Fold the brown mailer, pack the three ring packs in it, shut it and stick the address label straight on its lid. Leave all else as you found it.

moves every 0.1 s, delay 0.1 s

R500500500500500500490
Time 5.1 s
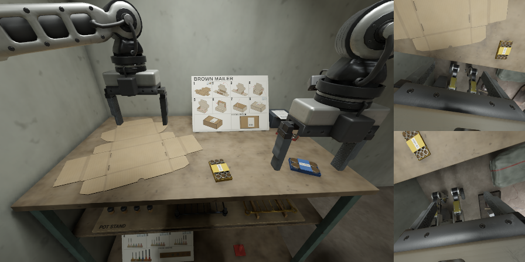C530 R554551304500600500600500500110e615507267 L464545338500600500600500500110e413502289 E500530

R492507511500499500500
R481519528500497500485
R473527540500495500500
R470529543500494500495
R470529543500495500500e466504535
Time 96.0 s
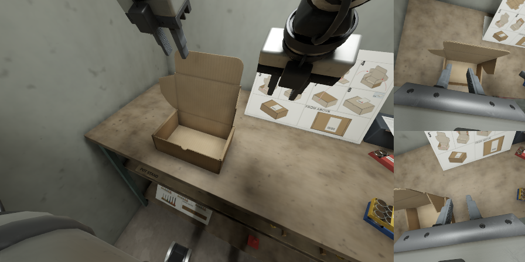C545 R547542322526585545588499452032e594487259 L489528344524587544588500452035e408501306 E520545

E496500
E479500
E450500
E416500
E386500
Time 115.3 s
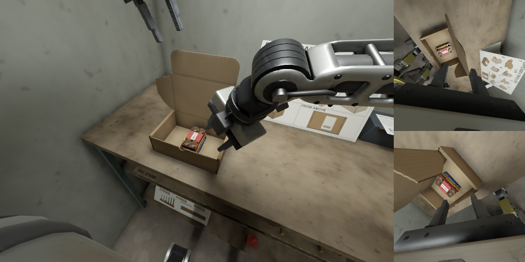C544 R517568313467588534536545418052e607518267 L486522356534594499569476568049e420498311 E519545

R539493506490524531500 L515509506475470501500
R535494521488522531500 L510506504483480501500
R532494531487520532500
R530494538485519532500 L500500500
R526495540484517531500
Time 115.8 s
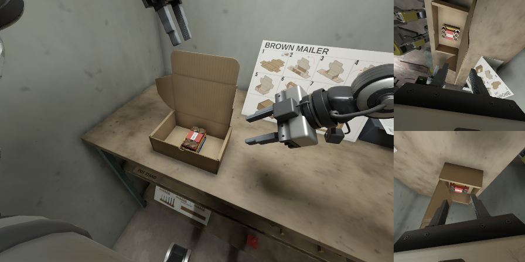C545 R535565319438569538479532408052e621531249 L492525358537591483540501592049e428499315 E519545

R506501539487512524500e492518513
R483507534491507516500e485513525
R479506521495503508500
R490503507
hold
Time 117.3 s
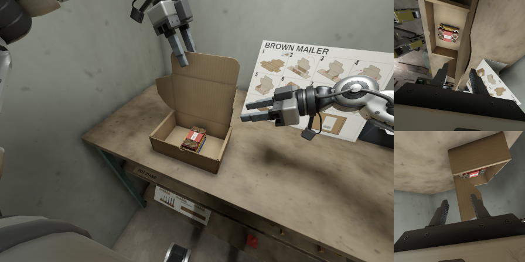C545 R536566337423550539455500411052e617540255 L496538356537592484540500592049e426503316 E519545

L500500500500500500475
hold
hold
L500499500
R499500500 L500499500500500500475
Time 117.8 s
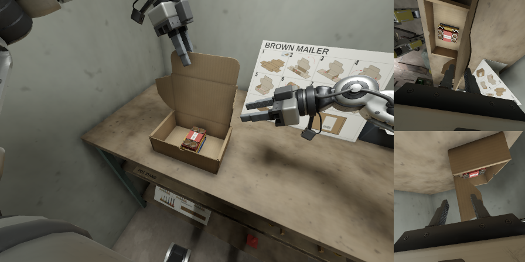C544 R536566337423550539455500411052e617540255 L496538357537592484540500592024e426504316 E519545

R493499500500499500500
R485499500500498500500
R478499501500497500500
R474500503500496500500
R473500506500497500500
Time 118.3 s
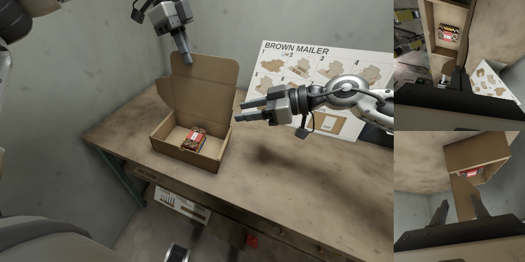C544 R530565337422550537457500410052e614540258 L496538357537592484540500592002e426503316 E519545

R473499509500498500500
R473498511
R476499511500500500483
R486500509
R496500506500500500490 L500500501
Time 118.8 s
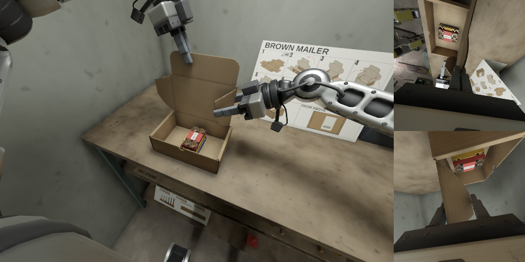C544 R516565342421550535460500408039e606540268 L496538356537592484540500592002e426503316 E519545

R501499506500500500490
R502499506500500501477
R503500507
R502500506
R502500505
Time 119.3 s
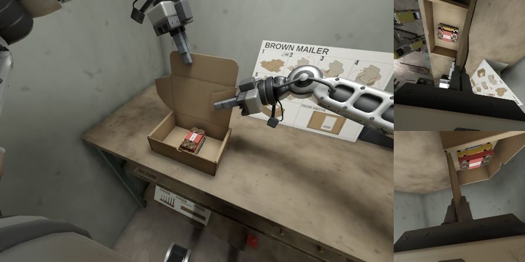C544 R516565346420550534460499408009e604540270 L496538356536592483541500591002e426504316 E519545

R502500503501501500497
R501500502501501500497
R501500502500501500497
hold
R501500502500502500497
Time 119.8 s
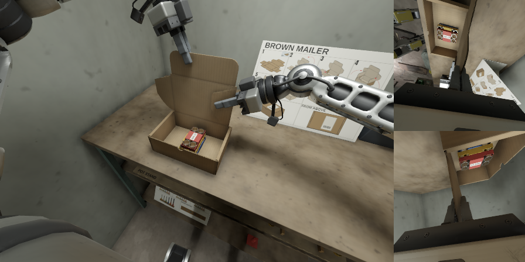C544 R516565347420550533461500408009e603541271 L496538357537592484540500591002e426504316 E519545

R501500501500502500497
R501500501500501500497
hold
hold
L501500499499500500528
hold
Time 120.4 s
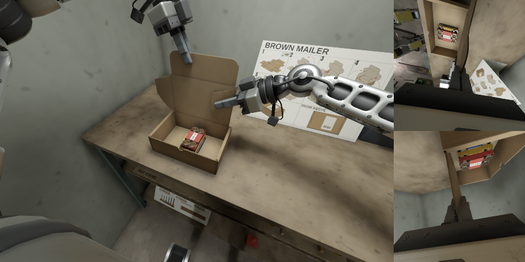C544 R516565347420550533461500408009e603541270 L496538357537592484541500591017e426503316 E519545

hold
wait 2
R501500501500501500497
R500500501500501500497 L497499502
L480492509
L464486516501502499496e491496495
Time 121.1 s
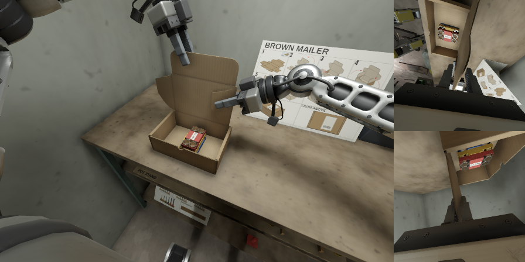C544 R516565347420550534461499408009e603541271 L495537357537591483540501591030e426504316 E519545

R500500500 L465490517506511498500
R500500500500500500497 L476498515511521498495
L485505512513526499500
L490508510513527498496
R500500500501500500497 L492509508514527498500
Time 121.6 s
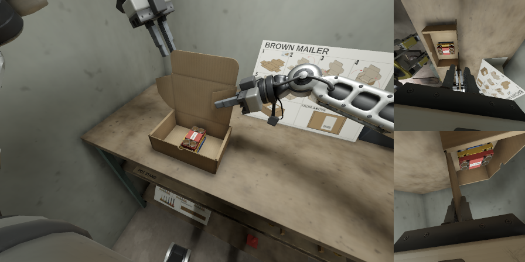C544 R516565347420550534461499408009e603541270 L481535365535593486566486574017e423504315 E519545

R500500500501500500497 L492509508514528498496
L493508508514528497500
R500500500500501500497 L493508508513528497496
R500500500500501500497 L492508508514528498500
R500500501500500500497 L492508508514527498500
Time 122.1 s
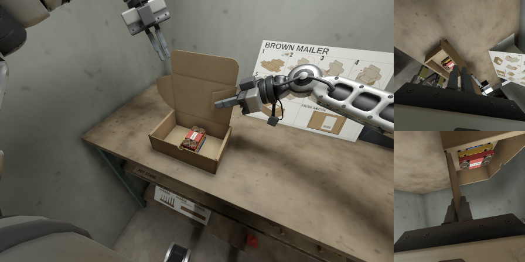C544 R516565347420550534460500408009e603541270 L477539369534594492591469526008e420508316 E519545

L492509508513527498500e493504497
L493510508513527497492
R500500500500501500497 L492516508513526497500
R500500500500501500497 L492526506512524498500
R500500500500500500497 L495540503507515499500
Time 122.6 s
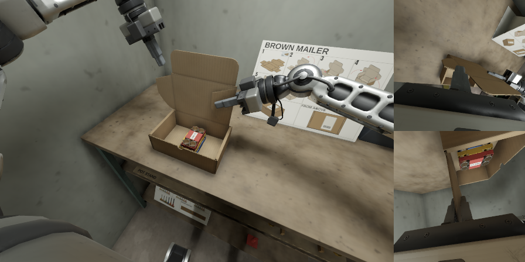C544 R516565347420550534460500408009e603541270 L472546374536593498589465472000e416512315 E519545

R500500500500500500497 L496546498503505500500
L493531486505499498500
R500500500500500500497 L489510475508496496500
L491500469511495495500
L498500469511495495500
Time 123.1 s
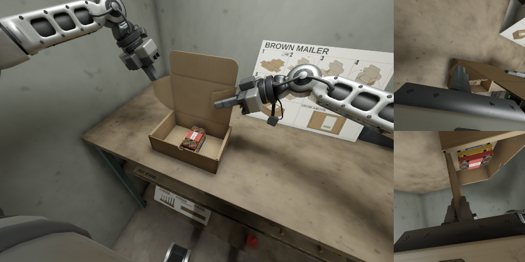C544 R516565347420550533462500408009e603541271 L469561367540591508586466462000e404520309 E519545

L507500469512495495500
L515500471513495496500
L523500477514496498500
L529500484515496500500e502495501
L533500494516496504500
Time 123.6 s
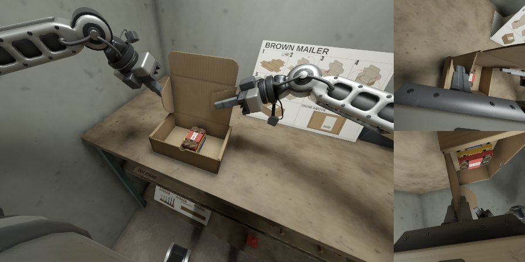C544 R516565347419550532462500407009e603541271 L475561354544583535587470462000e391524297 E519545

L533499502515497506500
L528499508510499506500
L520500510505500504500
L511500508502500502500
L504500503501500501500
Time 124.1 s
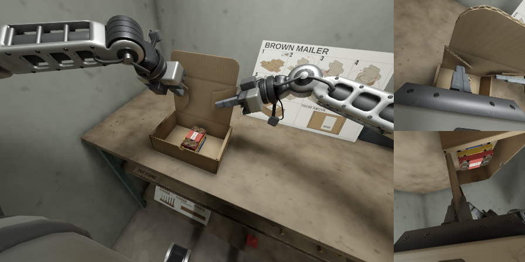C544 R517565347420550534461499408009e603541270 L489561355535578552591485460000e400520306 E519545

hold
hold
hold
hold
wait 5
L498496498
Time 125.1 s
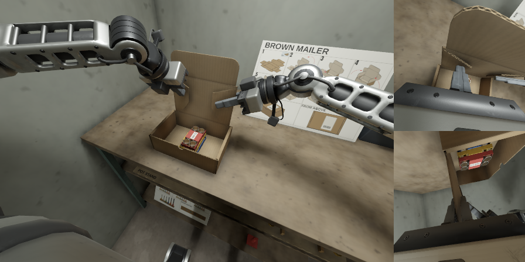C544 R517565347420550534460500408009e603541270 L489561356535578552591486460000e401519307 E519545

L489478489498499499500
L480461481495496498500
L481461486487490495500
R500500500500500500497 L487469497479485493500
R500500501500500500497 L493475504475482491500
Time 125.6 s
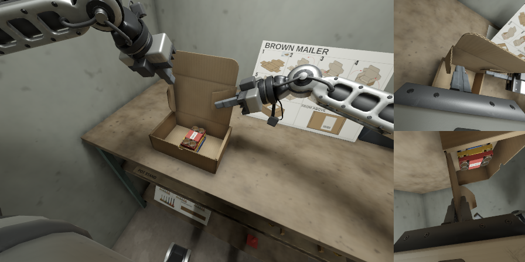C544 R516565347420550534460500408009e603541270 L482547351534583545593477472000e397517303 E519545

R500500500500500500497 L495478506474482491500
L495480507475482491500e512488507
L495480507475482491500
L496479507475481491500
L498480508476481492510
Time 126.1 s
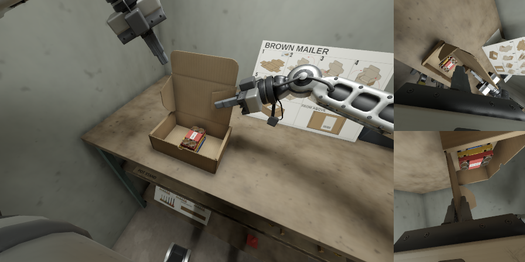C544 R516565347420550534460500408009e603541270 L479535354539591515589459520000e403511306 E519545

L504483510477479493500
L512486513479477493516
L521490515481475495500
L527493517482474497517
L531494519483473498500
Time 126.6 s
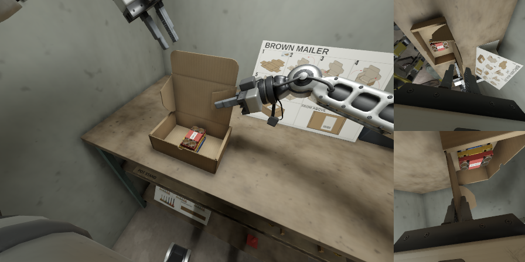C544 R516565347420550534461500408009e603541270 L486527360548588497564467569039e413507312 E519545

L532498519485474498508e531491510
L531515513488479498500
L527530506492485499500
L515525502496492499500
L505509501
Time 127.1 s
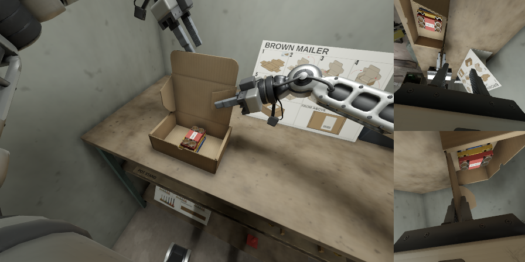C545 R516565347420550534460500408009e603541270 L501534367551586496533485593050e426506318 E519545

hold
hold
L496501490499503502500
L492502481497505504500
L490505478496505505500
